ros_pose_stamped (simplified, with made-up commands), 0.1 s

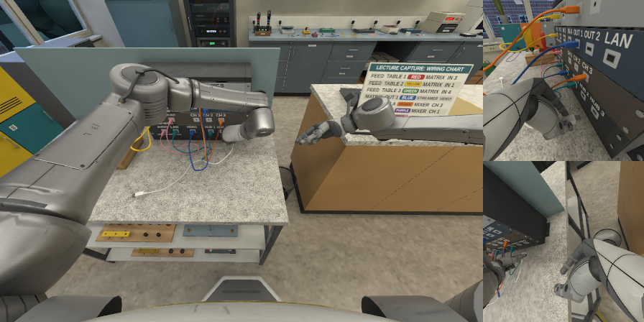R 604 -226 1001, -30 85 -43, 81 -1 -59, 11, tips 15 31 134, 17 70 135, 7 47 80, -11 43 71. L 695 39 932, 51 0 -86, -1 -100 0, 4, tips 16 -33 135, 18 -58 136, 7 -49 68, -11 -46 60. Base. Head 0 48. Camera 137 -2 1409, 67 0 -75, 0 -100 0
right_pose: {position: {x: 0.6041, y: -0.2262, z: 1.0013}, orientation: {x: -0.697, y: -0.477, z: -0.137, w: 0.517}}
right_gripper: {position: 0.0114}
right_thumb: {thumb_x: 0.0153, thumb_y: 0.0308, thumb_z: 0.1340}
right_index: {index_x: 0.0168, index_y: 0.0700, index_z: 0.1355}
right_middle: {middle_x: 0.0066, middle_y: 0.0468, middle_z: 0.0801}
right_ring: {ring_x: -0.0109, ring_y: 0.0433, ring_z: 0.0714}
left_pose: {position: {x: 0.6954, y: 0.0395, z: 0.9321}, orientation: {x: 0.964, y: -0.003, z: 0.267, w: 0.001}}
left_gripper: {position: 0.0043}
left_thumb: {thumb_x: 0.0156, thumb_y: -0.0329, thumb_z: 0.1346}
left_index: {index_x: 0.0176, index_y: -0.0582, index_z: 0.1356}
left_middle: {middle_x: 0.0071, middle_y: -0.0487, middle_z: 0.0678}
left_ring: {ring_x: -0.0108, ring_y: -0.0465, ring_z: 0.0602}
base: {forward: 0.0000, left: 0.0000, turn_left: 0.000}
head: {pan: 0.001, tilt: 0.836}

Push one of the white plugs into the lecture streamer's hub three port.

right_pose: {position: {x: 0.6055, y: -0.2221, z: 0.9969}, orientation: {x: -0.696, y: -0.479, z: -0.140, w: 0.516}}
right_gripper: {position: 0.0118}
right_thumb: {thumb_x: 0.0152, thumb_y: 0.0309, thumb_z: 0.1340}
right_index: {index_x: 0.0166, index_y: 0.0698, index_z: 0.1354}
right_middle: {middle_x: 0.0065, middle_y: 0.0470, middle_z: 0.0803}
right_ring: {ring_x: -0.0109, ring_y: 0.0432, ring_z: 0.0715}
left_pose: {position: {x: 0.7157, y: 0.0404, z: 0.9292}, orientation: {x: 0.963, y: -0.006, z: 0.269, w: 0.001}}
left_gripper: {position: 0.0000}
left_thumb: {thumb_x: 0.0216, thumb_y: -0.0679, thumb_z: 0.1206}
left_index: {index_x: 0.0242, index_y: -0.0276, index_z: 0.1195}
left_middle: {middle_x: 0.0071, middle_y: -0.0487, middle_z: 0.0677}
left_ring: {ring_x: -0.0108, ring_y: -0.0457, ring_z: 0.0607}
head: {pan: 0.001, tilt: 0.833}
